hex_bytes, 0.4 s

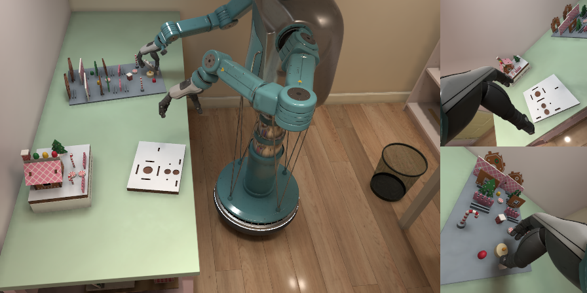R -271 1095 1513, -1 100 0, -96 -1 27, 51, tips 15 14 124, 21 80 125, 4 80 125. L -77 849 937, 0 100 0, 99 0 11, 96, tips 15 12 123, 21 -106 124, 4 -106 125. Base. Camera 1162, 4 73 68, 100 -6 0

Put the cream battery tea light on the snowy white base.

7F580283F8167EF7FC76E800800800800800800800800800800800800800800800000800800800800800800800800800800800800
